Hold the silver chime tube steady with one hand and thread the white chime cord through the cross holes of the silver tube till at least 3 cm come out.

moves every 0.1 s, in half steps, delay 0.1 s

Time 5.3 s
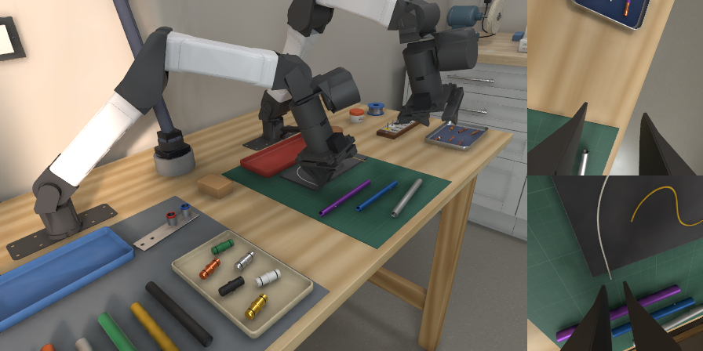C527 R530599421535594501569474568018 L599578444533594507577477441055

R498532499
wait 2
R497516497
R497512497
R497506497
R496498499
R493496505
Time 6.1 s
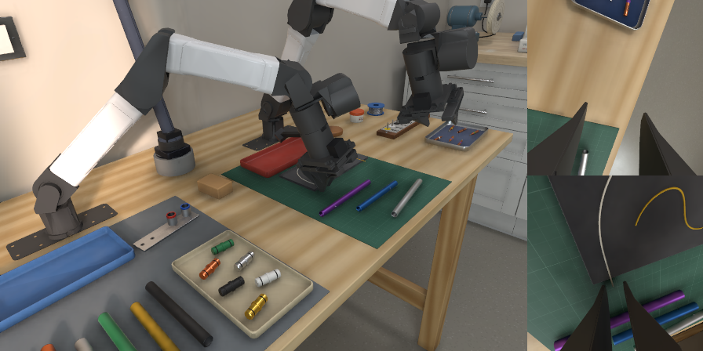C527 R530600421535594501569474568018 L599578444533594507577477441055

R491494508
R491496508
R489498509
R492502509
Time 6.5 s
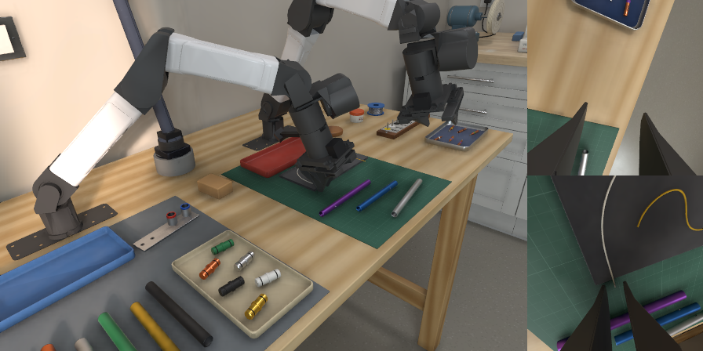C527 R529600422534594501569474567018 L599578444533594507577477441055

R493506508502498501500
R496506507
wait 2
R496502505
R496500502502502501500
R495498506
R494498510500502503500
R493500508499502502500
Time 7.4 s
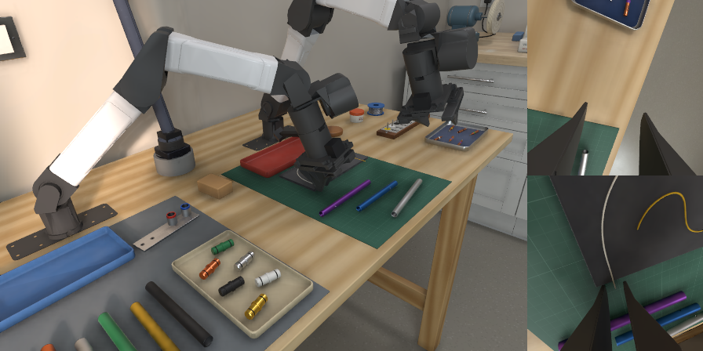C527 R529600422534594501570474567018 L599578444533594507577477441055

R492504509
R492508509
R491510508
R491512508
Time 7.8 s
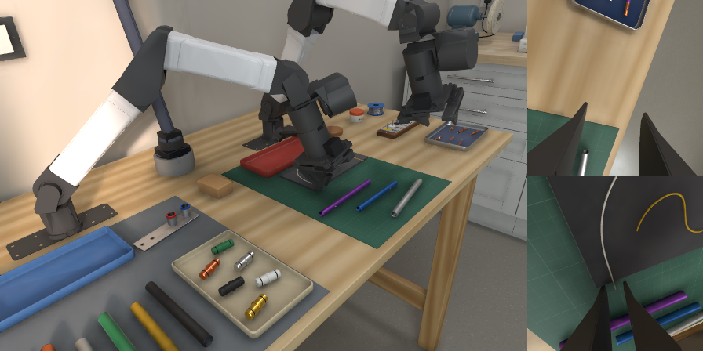C527 R529600422535594500570474566018 L599578444533594507577477441055

hold
hold
R491510508502500504482
hold
hold
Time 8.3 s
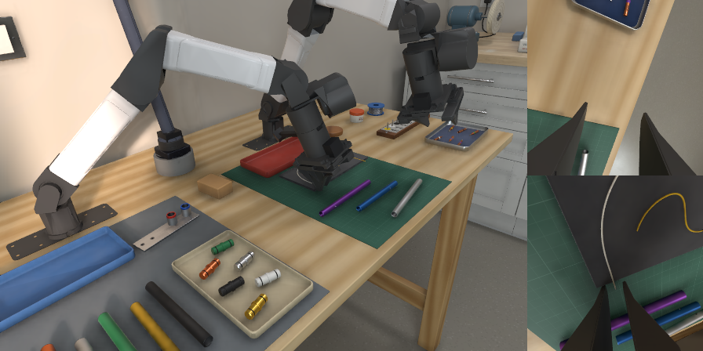C527 R529601422535594500570474566000 L599578444533594507577477441055

R492510506
R493508502499504504500
R494500492499514504500
R494492479498526506500
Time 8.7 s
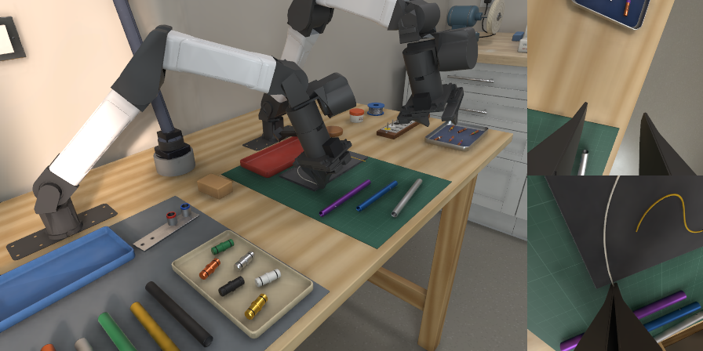C527 R528601422535594499572474565000 L599578444533594507577477441055

R496484468498540506500
R493480457498552506500
R485486447498558506500
R478490443498560506500
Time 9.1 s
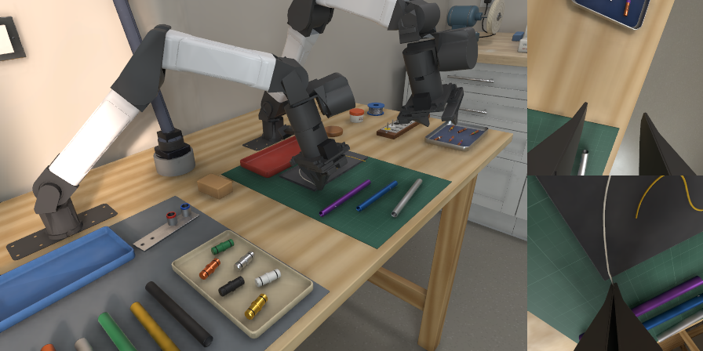C527 R527600417529595490586479546000 L599578444533594507577477441055

R469492444498560506500
R467496447499558507500
R464498447499558507500
R465502451499554507500
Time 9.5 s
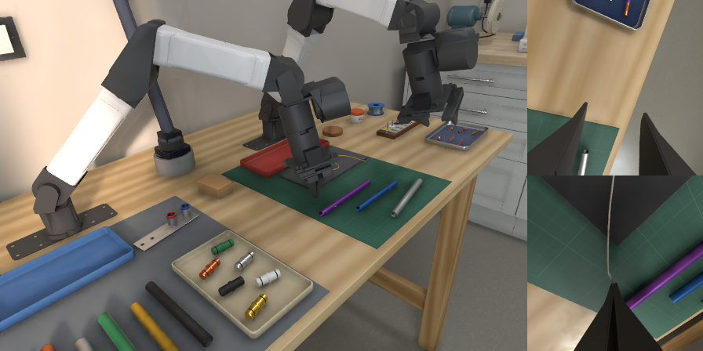C527 R522599407520596481597483514000 L599578444533594507577477441055

R470500458498546506500
R480498472499532504518
hold
hold
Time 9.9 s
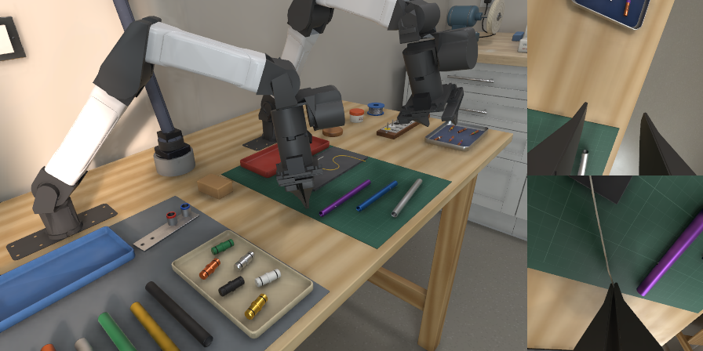C527 R518600401511597477599486490018 L599578444533594507577477441055

hold
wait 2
R495484496500506500500
R497474497499506502500
R500466500496488505500
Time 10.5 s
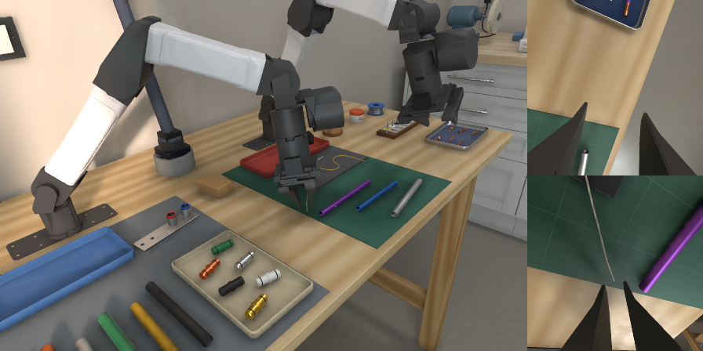C527 R517599401510597477598487488018 L599578444533594507577477441055

R504464501495464509500
R503478508493434515500
R499496513490412521503
R497506519489398525500
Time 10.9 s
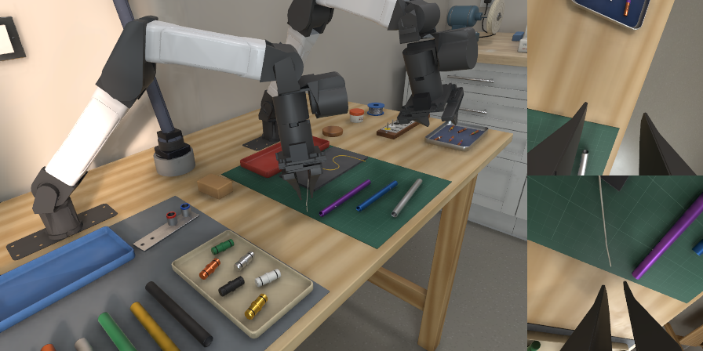C527 R518593402511596476599492512018 L599578444533594507577477441055

R496508520488392526500
R496506520486390525500
R493504520486392525500
R486504522486392525500
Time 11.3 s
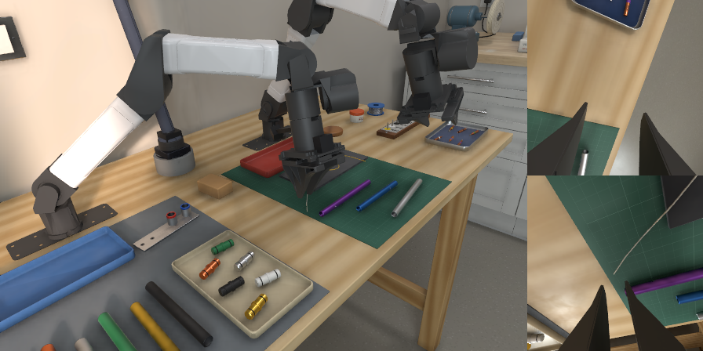C527 R517594405511596476572509569021 L599578444533594507577477441055

R480506523487392524503
R486506522486390525500
R496506520486390525500
R511500518485390524500
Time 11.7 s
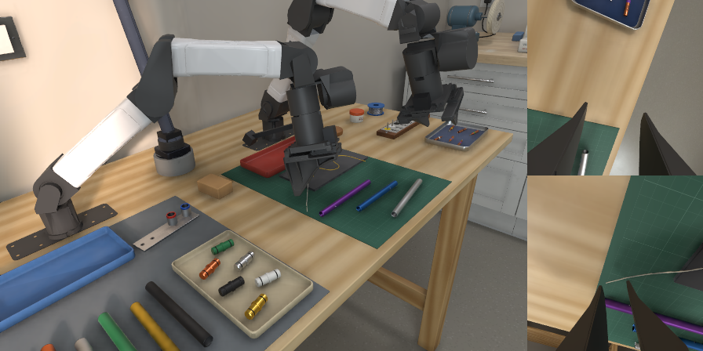C527 R514595409513596476514522597024 L599578444533594507577477441055

R518496516485392524500
R517498517483392522500
R509502521483392522503
R503508521482392524500
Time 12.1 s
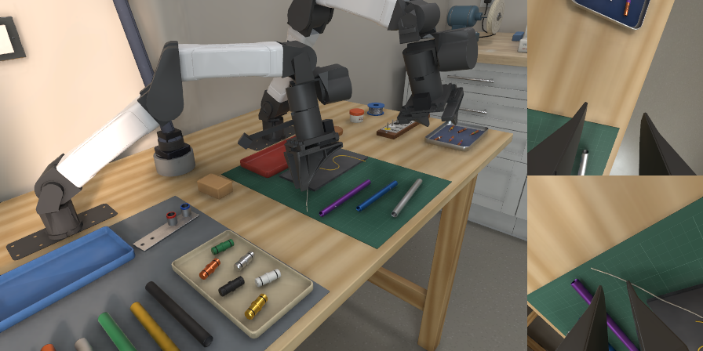C527 R517594412516596477450528582026 L599578444533594507577477441055

R496506520483392525500
R497498519483392522500
R500494518484394521500
R501498517487416515500
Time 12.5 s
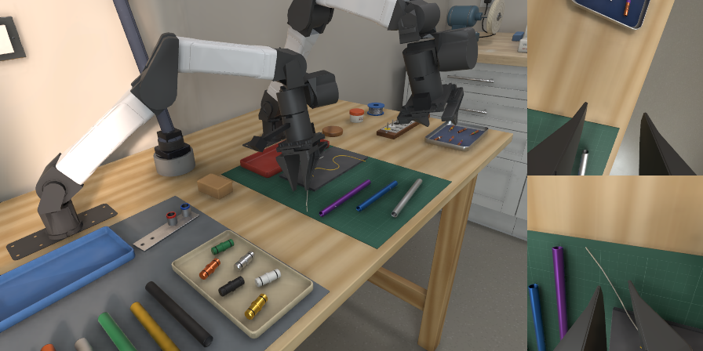C527 R516596415516596477408523532027 L599578444533594507577477441055

R501504511491442511500
R498506506495468506500
hold
R499498502
